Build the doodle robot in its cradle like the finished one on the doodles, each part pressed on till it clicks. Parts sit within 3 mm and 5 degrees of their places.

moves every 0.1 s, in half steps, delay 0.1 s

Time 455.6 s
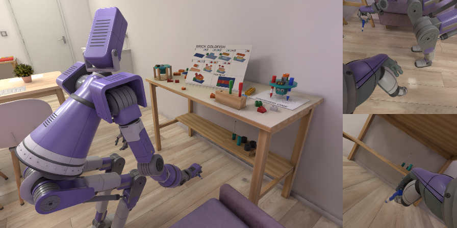C525 R528722487534586539563448559011t515534624i523561625m507560625r490543556e468638415 L393694535443580482426458552040t515481624i524426626m506426625r490460566e348598552

R500540500e495548493 L502540501e496544505
R500542500e495548496 L502542501e497546503
R500538500e495546493 L500538500e496540505
R502536501501500498500e495546493 L500538500e496540505
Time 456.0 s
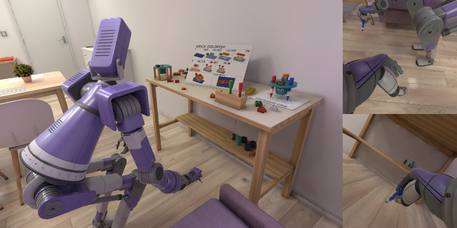C525 R529731488534586539562448559011t515534624i523561625m507560625r490543556e467648413 L393703535443580482426458552040t515481624i524426626m506426625r490460566e348607553

R502538501e497546497 L502540501501500498500e497542503
R502538501e497544497 L500540500e497540503
R500538500e497542497 L500538500e497538503
R500538500e497540500 L502538501e499540502
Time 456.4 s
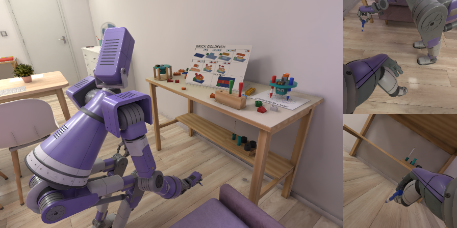C525 R529739488535585539562448558011t515534624i523561625m507560625r490543556e466658412 L393711535443580483425459552040t515481624i524426626m506426625r490460566e347616554

R502538501e499538502 L502538501e500540500
R502536501e500538503 L500540500e500540500
R502534501e499534504 L500536500e500536500
R500532500e499532504 L500534500e498534499
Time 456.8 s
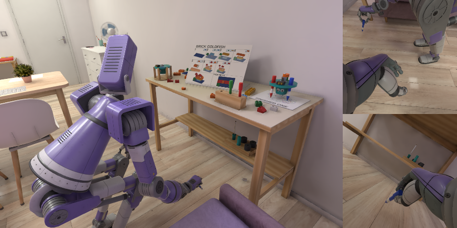C525 R529747488535585539562448558011t515534624i523561625m507560625r490543556e466667413 L394719535443580483425459552040t515481624i524426626m506426625r490460566e347625554

R500526500e497528500 L502526501501500498500e497530497
R500518500e499520502 L500518500e495522496
R500512500e499510504 L498512499e498514496
Le501506498
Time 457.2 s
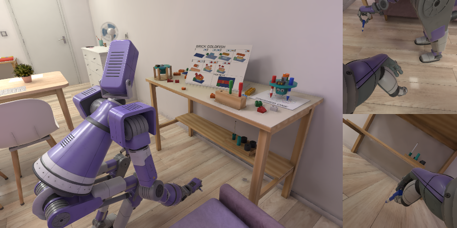C525 R529752488535585539562448558011t515534624i523561625m507560625r490543556e466672413 L394724535444581483425459552040t515481624i524426626m506426625r490460566e346631554

hold
hold
B502500500
B509498500
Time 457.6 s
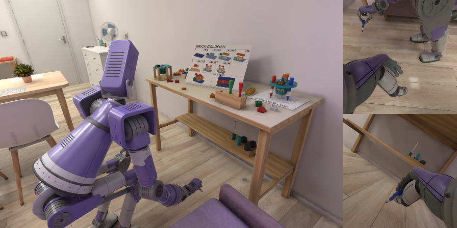C525 R529752488535585539562448558011t515534624i523561625m507560625r490543556e465673413 L394725535444581483425459552040t515481624i524426626m506426625r490460566e346632553

B520495500
B532493500
B541491500
R500502500 B550488500
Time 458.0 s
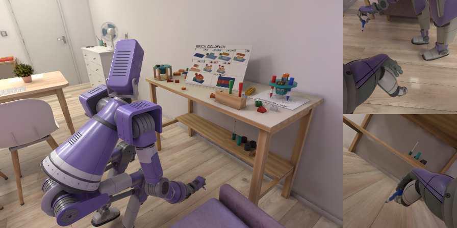C525 R538752493535585539562448558011t515534624i523561625m507560625r490543556e472673418 L402725540444581483425459552040t515481624i524426626m506426625r490460566e353632557

B557486500
B561486500
B564485500
B564485500
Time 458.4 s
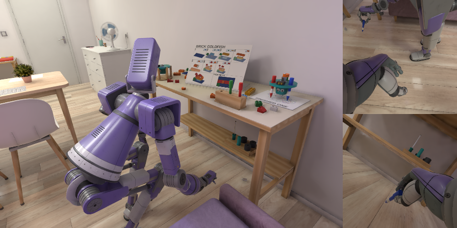C525 R557753505535585539562448558011t515534624i523561625m507560625r490543556e493673430 L421725552444581483425459552040t515481624i524426626m506426625r490460566e374632570

Rt499510497 B563485500
B561486500
R500500500501500498500 B556487500
B548489500
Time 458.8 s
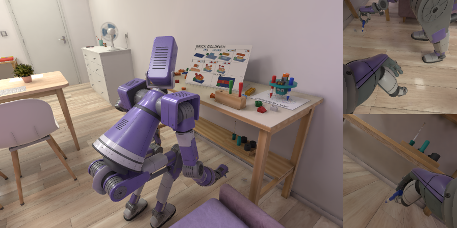C525 R584753521535585539562448558011t515534624i523561625m507560625r490543556e517673444 L448725568444581483425459552040t515481624i524426626m506426625r490460566e398632584

B539491500
B530493500
B520495500
B509498500
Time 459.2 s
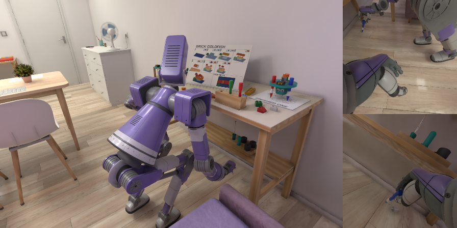C525 R597753529535585539562447558011t514534624i523561625m507560625r490543556e533673454 L461725576444581483425459552040t515481624i524426626m506426625r490460566e414632594

hold
hold
hold
hold
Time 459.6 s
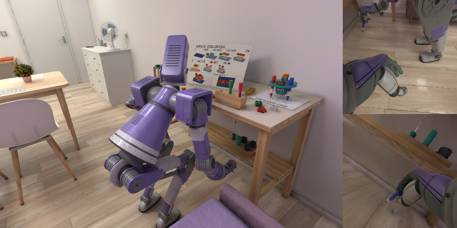C525 R599753530536585539562447558011t514534624i523561625m507560625r490543556e535673455 L463725577444581483425459552040t515481624i524426626m506426625r490460566e416632595

hold
Rt501514496i499493498m499493497
Rt502516495i499492498m499492497e512496495
Re523494491
Ri499492497e527492489
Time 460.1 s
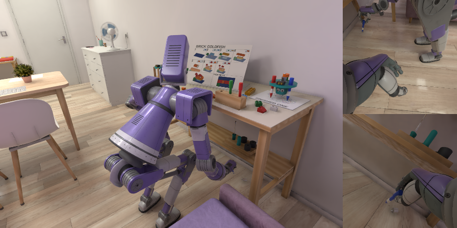C525 R599753530536585539562447558010t515535624i523561625m506560625r490543556e536672455 L463725577444581483425459552040t515481624i524426626m506426625r490460566e416632595

Rm500492497e529492490
Re529492490
Re532490493
Re534490494
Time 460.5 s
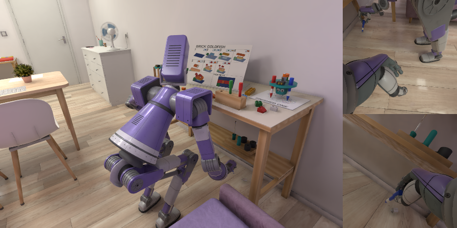C525 R599753530536585539562447558010t515535624i524561625m506560625r490543556e542671453 L463725577444581483425459552040t515481624i524426626m506426625r490460566e416632595

R500500500e537488496
Re537488499
Re537486502
R511506506492502501500
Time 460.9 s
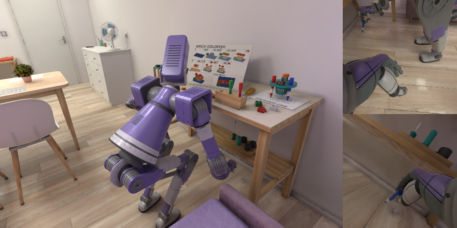C525 R599753530536585539562447558010t515535624i524561625m506560625r490543556e550668452 L463725577444581483425459552040t515481624i524426626m506426625r490460566e416632595

R529512519479506501500e507502529
R539518532470510501500t502518494i499491497m500491496e496510549
R539522537466512500500t501517494e492512566
R532524537466510500500t502519493m499490496
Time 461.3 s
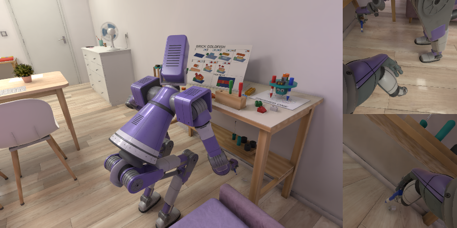C525 R605756534537590524565457562010t515535624i524561625m507560625r490543556e552668458 L463725577444581483425459552040t515481624i524426626m506426625r490460566e416632595

R529524534469510500500t502521492i498490496m499489495
R522524523477508502500t502522491i497489496
R518522510489504501500
R513516500m499489495
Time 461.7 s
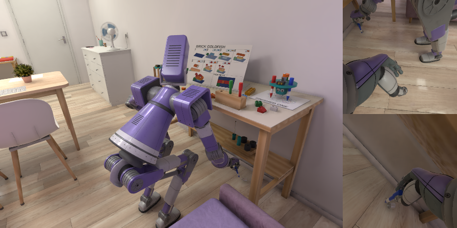C525 R610760539537593505569469565010t515535624i524560625m506560625r490543556e552669475 L463725577444581483425459552040t515481624i524426626m506426625r490460566e416632595

R504508501t502518494i499490497m499490496
Rt501514495i499492497m500492496
R500500500
Rt501515495
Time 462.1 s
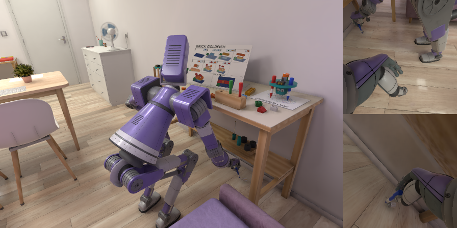C525 R612763539537593503570470565010t515535624i524561625m506559625r490543556e552668480 L463725577444581483425459552040t515481624i524426626m506426625r490460566e416632595

R505500497
R512500492
R516498490
R516498493
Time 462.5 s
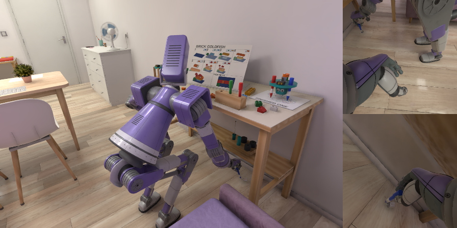C525 R613763538537593503569470565010t515534624i524560624m506560625r490543556e553668480 L463725577444581483425459552040t515481624i524426626m506426625r490460566e416632595

R515500494
R514502496
R511500496
R511498496
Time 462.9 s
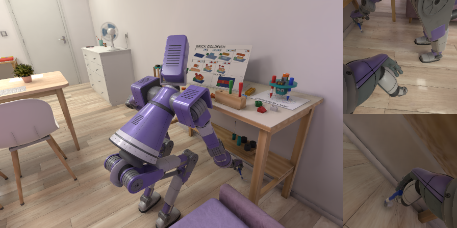C525 R617763537537593503569470565010t515534624i524560624m506560625r490543556e555667481 L463725577444581483425459552040t515481624i524426626m506426625r490460566e416632595

R511500493
R511500493
R511500493
R509500492
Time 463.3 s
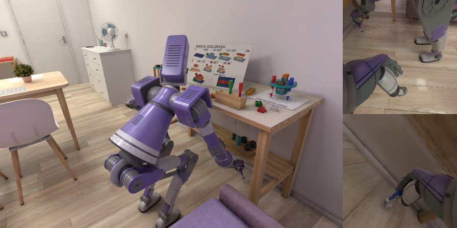C525 R619762536537593503569470565010t515534624i524560624m506559625r490543556e556666482 L463725577444581483425459552040t515481624i524426626m506426625r490460566e416632595

R509500492
R508500491
R506500492
R505500491
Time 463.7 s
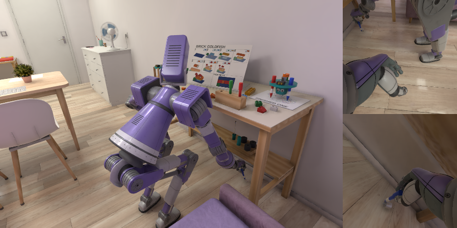C525 R621762534537593503570470565010t515534624i524560624m506559625r490543556e557666482 L463725577444581483425459552040t515481624i524426626m506426625r490460566e416632595

R505500494
hold
R501500498
hold
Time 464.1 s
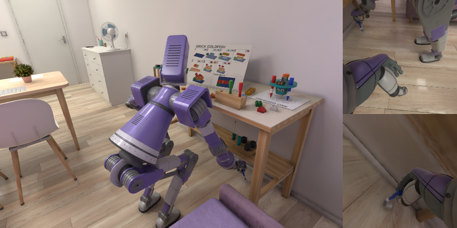C525 R621762533537593503570470565010t515534624i524560624m506559625r490543556e558666481 L463725577444581483425459552040t515481624i524426626m506426625r490460566e416632595

hold
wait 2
R498502499
hold
hold
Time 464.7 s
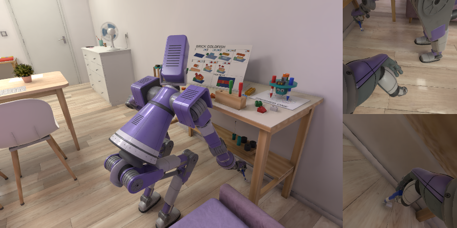C525 R621763532537593503569470565010t515534624i524560624m506559625r490543556e558666481 L463725577444581483425459552040t515481624i524426626m506426625r490460566e416632595

hold
hold
hold
R504498495
R508498491
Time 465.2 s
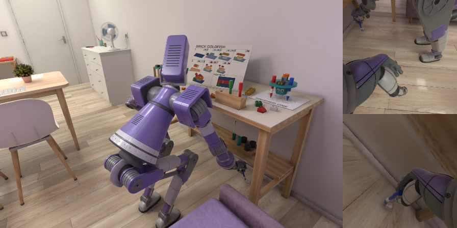C525 R621763532537593503569470565010t515534624i524560624m506559625r490543556e557666481 L463725577444581483425459552040t515481624i524426626m506426625r490460566e416632595

R510498488
R510500490
R510500490
R509500492
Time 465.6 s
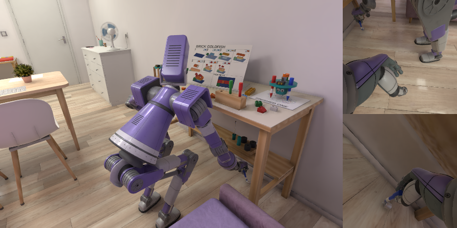C525 R623762530537593503570470565010t515534624i524560624m506559625r490543556e559666480 L463725577444581483425459552040t515481624i524426626m506426625r490460566e416632595

R507500488
R507500488
R507500488
R507500488
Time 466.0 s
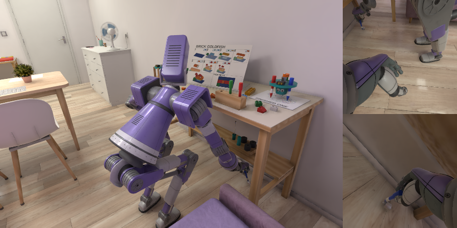C525 R625762528537593503569470565010t515534624i524560624m506559625r490543556e560665479 L463725577444581483425459552040t515481624i524426626m506426625r490460566e416632595

R507500488
R507500488
R504500493
hold
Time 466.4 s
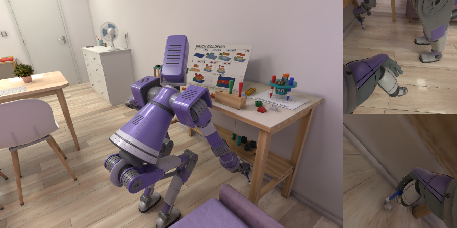C525 R627762525537593503570470565010t515534624i524560624m506559625r490543556e560665478 L463725577444581483425459552040t515481624i524426626m506426625r490460566e416632595

hold
Rt502517494m500493497
hold
R504500498497498500500
R507498498496496499500
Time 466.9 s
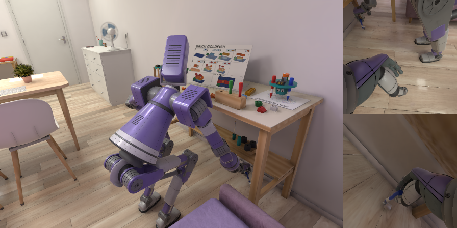C525 R627762525537593503570470565010t515534624i524560624m506560625r490543556e560665478 L463725577444581483425459552040t515481624i524426626m506426625r490460566e416632595

R510498498494496498500
R508500496493496499500
R508500496494496501500
R509498495496496499500
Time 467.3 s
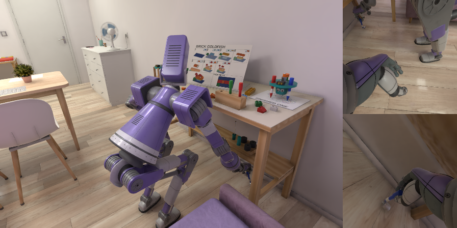C525 R628762524538593500567472569010t516534624i524560624m507560625r490543556e561664479 L463725577444581483425459552040t515481624i524426626m506426625r490460566e416632595

R509500495496496499500
R507502495494496501500
R504500495494496501500
R505500494496496499500
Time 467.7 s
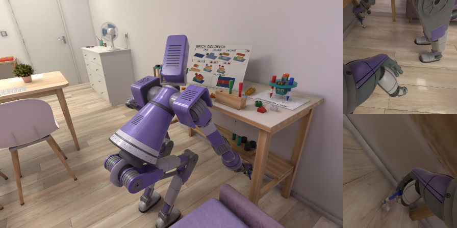C525 R630762523538592498565475572010t516534624i524560624m507560625r490543556e563663481 L463725577444581483425459552040t515481624i524426626m506426625r490460566e416632595

R504500495496498499500
hold
R500500500500500500500
hold
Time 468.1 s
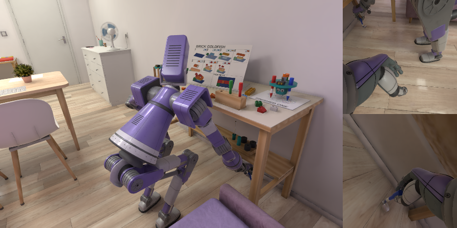C525 R631762523539592496564476573010t516534624i524560624m507560625r490543556e563663480 L463725577444581483425459552040t515481624i524426626m506426625r490460566e416632595

hold
R503500497498498499500
R505500494494494498500
R506502492493494496500
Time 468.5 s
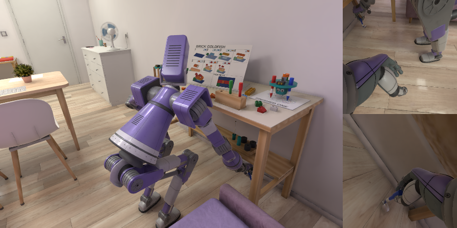C525 R631762522539592496563476574010t516534624i524560624m507560625r490543556e563663480 L463725577444581483425459552040t515481624i524426626m506426625r490460566e416632595

R505502491494494498500
R504502493493494499500
R502502491493494499500
R502502491494494498500
